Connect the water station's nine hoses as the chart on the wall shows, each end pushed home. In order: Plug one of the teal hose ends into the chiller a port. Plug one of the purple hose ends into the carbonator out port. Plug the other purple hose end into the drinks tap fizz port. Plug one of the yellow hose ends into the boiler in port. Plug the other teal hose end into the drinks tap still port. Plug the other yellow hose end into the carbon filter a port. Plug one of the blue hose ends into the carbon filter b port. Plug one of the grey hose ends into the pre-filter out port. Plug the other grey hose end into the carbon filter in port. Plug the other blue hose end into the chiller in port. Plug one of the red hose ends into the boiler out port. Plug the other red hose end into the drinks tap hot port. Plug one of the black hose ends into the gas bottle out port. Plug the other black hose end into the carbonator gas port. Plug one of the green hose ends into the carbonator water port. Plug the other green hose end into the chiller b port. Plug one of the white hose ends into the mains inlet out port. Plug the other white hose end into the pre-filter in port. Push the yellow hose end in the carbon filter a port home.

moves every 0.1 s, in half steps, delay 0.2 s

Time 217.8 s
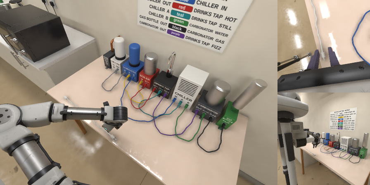C550 R460678340467591526561500579028e396597301

B500547500
B500547500
B500547500
B500546500
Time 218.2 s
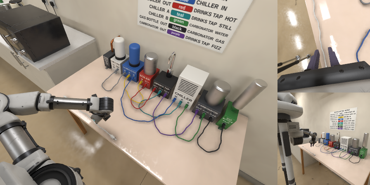C550 R443678351467591526561500579028e380597312

B500546500
B500546500
B500545500
B500544500
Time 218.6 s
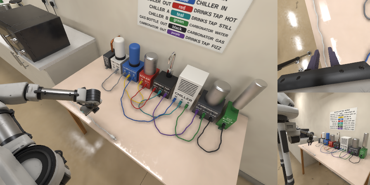C550 R427678362467591526561500579028e363597324

B500543500
B500542500
B500541501
B500540501
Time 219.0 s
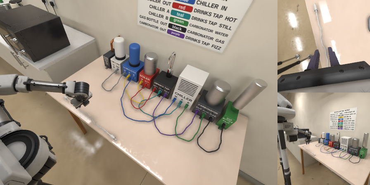C550 R411678373467591526561500579028e348597335

B500539500
B500537499
B500535500
B500533500
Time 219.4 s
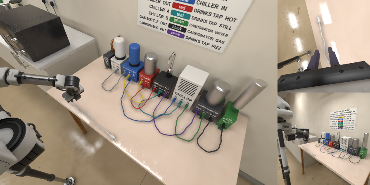C550 R397678383467591526561500579028e333597344

B500531500
B500530500
B500528500
B500526500
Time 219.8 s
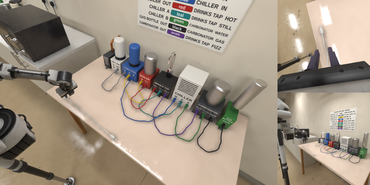C550 R385678391467591526561500579028e322597353

B500523500
R502500499 B500521500
B500518500
B500516500
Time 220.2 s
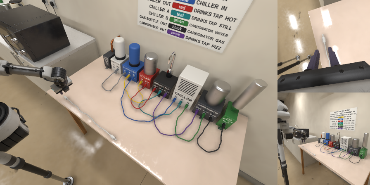C550 R375678398467591526561500579028e312597359

B500514500
R500500500 B500512500
B500509500
B500506500
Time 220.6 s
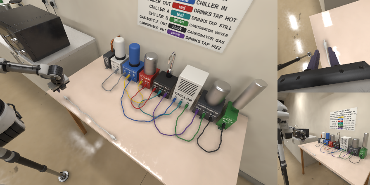C550 R370678402467591526561500579028e306597363

B500504500
hold
hold
hold
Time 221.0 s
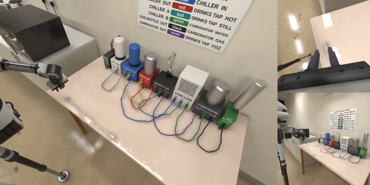C550 R367678404467591526561500579028e304597365

R500516500
R499536502
R497556505
R498566507
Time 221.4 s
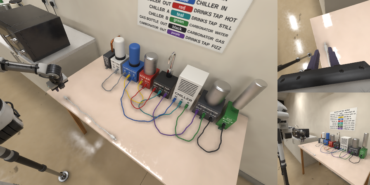C550 R367679404467591526561500579028e304598365

R497558505e509528516
R497540503e507516511
R499518502e501510504
R500506500
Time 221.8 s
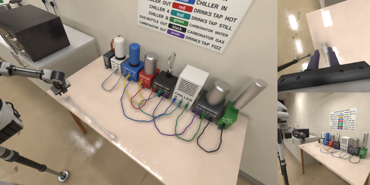C550 R367691405467591526561500579028e305605369

hold
hold
R502518501
R501536504
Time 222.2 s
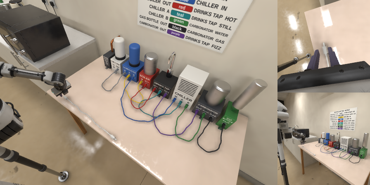C550 R366694405467591526561500579028e305606369

R501546504
R501546504501502502500
R500536500e509518512
R500524500500500500500
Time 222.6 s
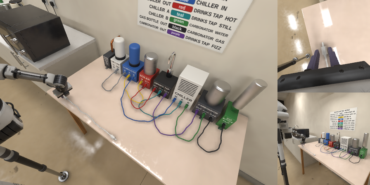C550 R367700405467591526561500579028e305611371

hold
R500504500
hold
hold
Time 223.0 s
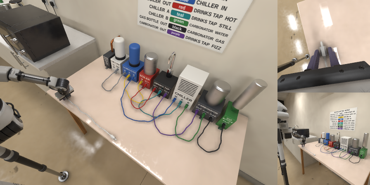C550 R367706405466591526562500579028e307614373

R500500500500500500472
hold
hold
hold
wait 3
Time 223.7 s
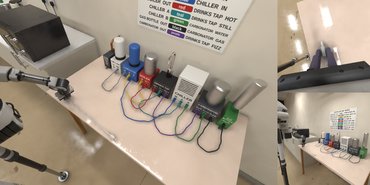C550 R367706405466591526562500579018e306614373

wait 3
R501482502500502500500
R503460505
R510438514500508500500e500458492
R520424528500516500500e507448494
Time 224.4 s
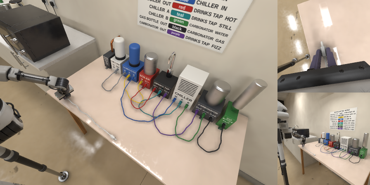C550 R367703406467591526562500578018e306613372

R534414549500526500500e512448499
R545414569500536500500e520454505
R556428586500546500500e526466514
R563444597500552500500e530482521
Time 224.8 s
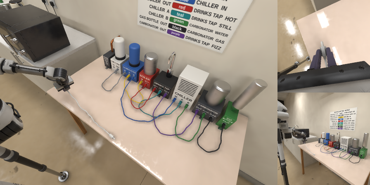C550 R372687414471591531573500568018e307604371

R569462602502556499500e534496528
R572476605502558499500e536506532
R572488607502560499500e537520536
R572498607502560499500e537534538
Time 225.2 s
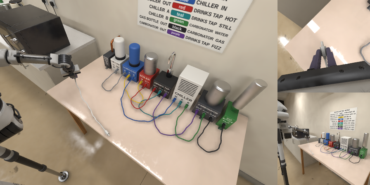C550 R386676434484591539593501536018e314599376

R572506607504560499500e544538540
R572514607504560499500e550544540
R569526603502560499500e557550541
R566538600502556499500e565558541
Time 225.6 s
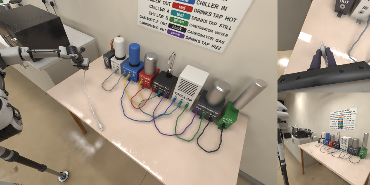C550 R401676457503591542600500492018e323605384

R561552595504550499500e571570539
R554564585504544499500e576576535
R543566569502532499500e573566526
R534558555502520499500e567550517
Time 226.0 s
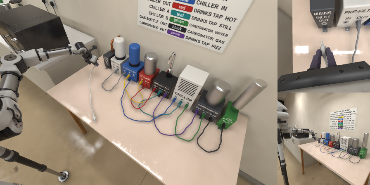C550 R415685478520590538589500454018e337617393

R525540539502512501500
R517524524
R508512512
hold
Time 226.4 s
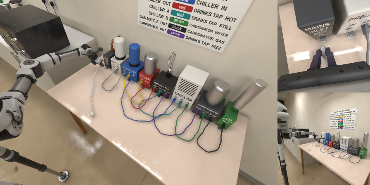C550 R422695489525590535581500442018e352628397

hold
hold
R502502499
R507504502
R510504506
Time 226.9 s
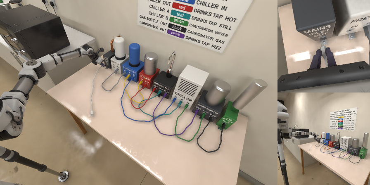C550 R423696490525590535581500442018e355629397

R510504506
R508502506500498500500
R506500509
R506500509
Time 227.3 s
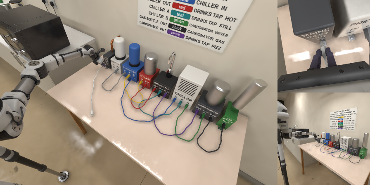C550 R425697490525590535581500442018e357630398

R506500509
R506500509
R508500508
R509500510
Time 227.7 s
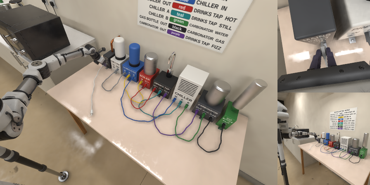C550 R426697492524590535582500442018e360630398

R509500512
R510500514
R509500512
R512500513
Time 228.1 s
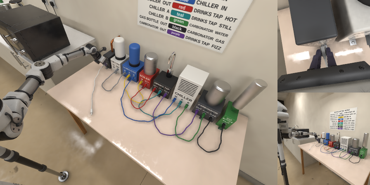C550 R427697494524591535582500443018e364631398

R515500517
R515502519505500497500
hold
R509500510
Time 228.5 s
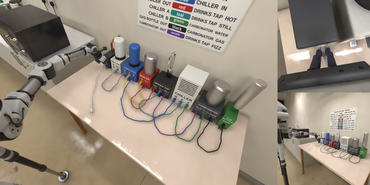C550 R428697495523591534582500443018e368631398

R508500506
R505500503
R502500499
R501500498
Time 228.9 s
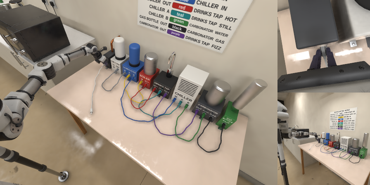C550 R428697495524591535582500443018e368631399

R501500498
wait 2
R499500498500502500510
R500500500
hold
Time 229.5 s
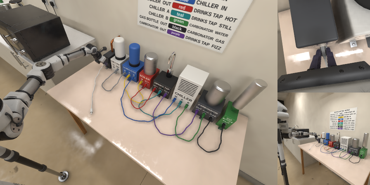C550 R428697495525590536582501443018e365632398

hold
hold
hold
hold
R498482494
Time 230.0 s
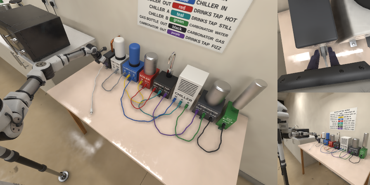C550 R428697495525590536581501442028e366632398

R496462486500504500500e473472499
R493448465500518500500e445464496
R494446439498534501500e430468494
R495460421498548501500
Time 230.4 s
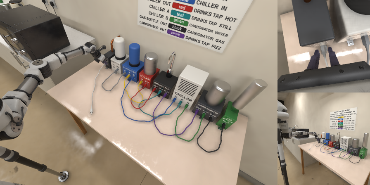C550 R428692493526590535580501440028e363629398

R499472411501556502500
R499484405501560502500
R501492402498560501500e441506481
R499498403498560501500e452506484
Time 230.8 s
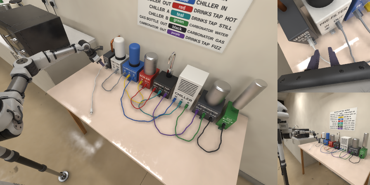C550 R427684476536590524554501416028e347625396

R499500403498562501500e461512486
R499502403498562501500e465514485
R497506404498560501500
R496504402500560500500
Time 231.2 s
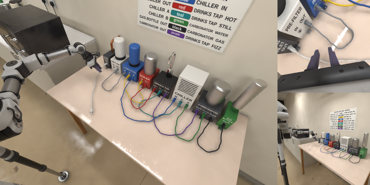C550 R426683456543590506513501401028e335626392

R496506400500560500500
R496508402499560502500e483508490
R494510402499562502500e488504493
R494510400498562501500e490506494
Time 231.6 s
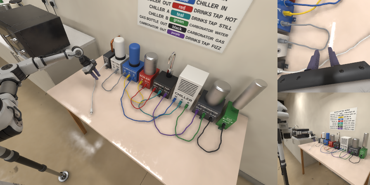C550 R425683435541590488470501405028e329630389

R491512399498560501500
R491512399501560502500
R491514397501560502500e499510498
R490518395498560501500e502510499
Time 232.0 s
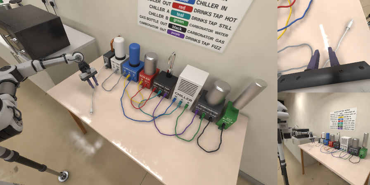C550 R424685414531590471432500427028e326631388

R490522393498560501500e507508502
R491526399501554502500e509510504
R492526409501544502500e507512502
R494524431498530501500e504512501
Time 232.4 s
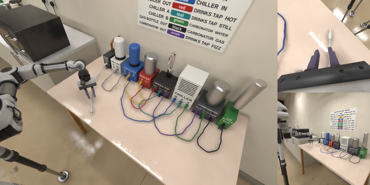C550 R421689391516591461407500463028e326633387

R496520455498518501500
R498512478
hold
hold
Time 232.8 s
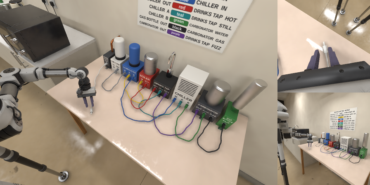C550 R420694378507591458402500482028e327636387

hold
R500518500500502500500
R498536501
R498546501500502500500
R499546502
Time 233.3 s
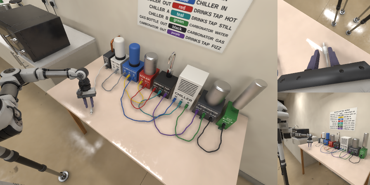C550 R420695378507591458401500483028e327637387

R500538500
R500524500e502506499
R500512500
hold
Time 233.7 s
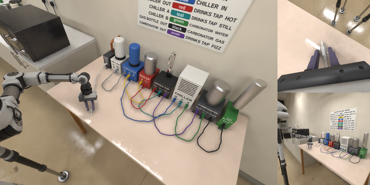C550 R420704378507590458401500484028e328642387

hold
hold
R500500500500500500472
hold
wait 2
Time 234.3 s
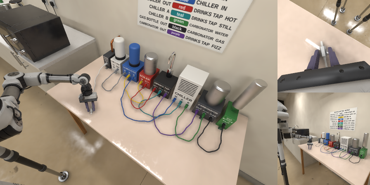C550 R420706378507591458401500484028e328642387

hold
hold
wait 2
R501482502
R502462506500496500500
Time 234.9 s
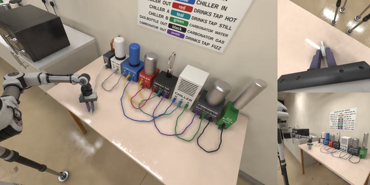C550 R420706378507591458401500484018e328642387

R504438515500488500500
R508424529500478500500e490460503
R514418550499464498500e492456502
R518420566499450498500
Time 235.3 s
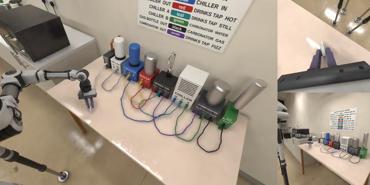C550 R421696380509591459403500478018e327639387

R520434575500444500500
R521452577500442500500
R521466577499442498500e496480499
R519476580499442498500e498476501
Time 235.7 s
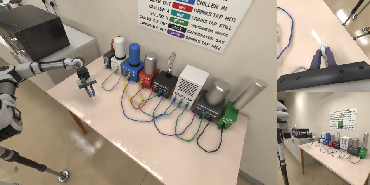C550 R424681395523591465417500444018e325631387

R518482580502442499500
R518488580502442499500
R518492580500442500500
R516496581500442500500e510484506
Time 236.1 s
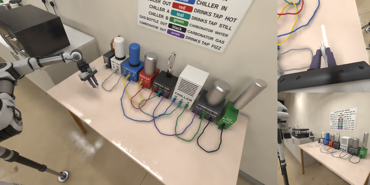C550 R429676412536591478448500414018e325627387

R516500581502442499500e512482507
R516502581502440499500e515486508
R514506581500440500500e522488511
R514510581500442500500e528484513
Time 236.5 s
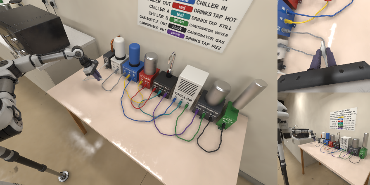C550 R432676429542591495489500401018e328624389

R512514582500442500500e530484513
R512516582502442499500
R510522582502442499500
R510532582500442500500
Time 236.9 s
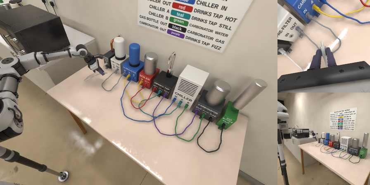C550 R435679446539591513533499406018e334621391

R510544584500442500500
R510554582500446500500e563514518
R512556574502458499500e562518516
R512552561502470499500
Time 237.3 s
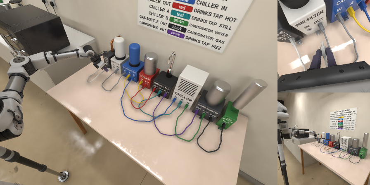C550 R437686464530591528569500428018e344622395

R513538542502484499500
R514520527500494500500
R508510512
hold
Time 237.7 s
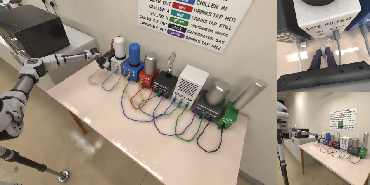C550 R440696476525591534581500442018e357627398

hold
hold
R502500501
R505502503500498500500
R510504506500496500500
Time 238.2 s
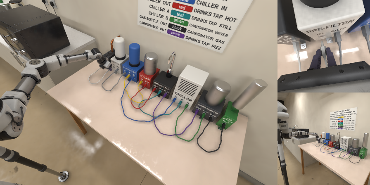C550 R440696477524591534581500442018e359628398

R510504508
R508502506500498500500
R506500509
R506498509
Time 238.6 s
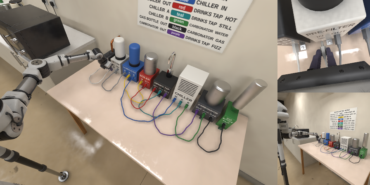C550 R442697478524591534582500443018e362628398

R508500508
R506500509
R507500511
R507500511
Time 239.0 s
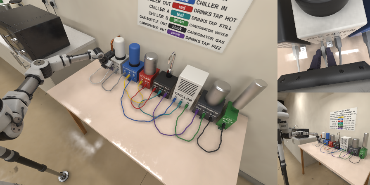C550 R443697480524591534583500444018e365629399

R509500512502500499500
R510500514
R509500512
R510500514
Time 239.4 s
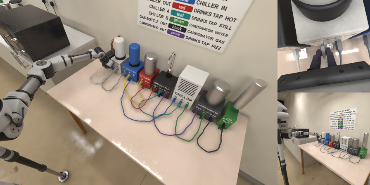C550 R444697482523591534583500444018e368630399

R513500517
R513500519
hold
hold
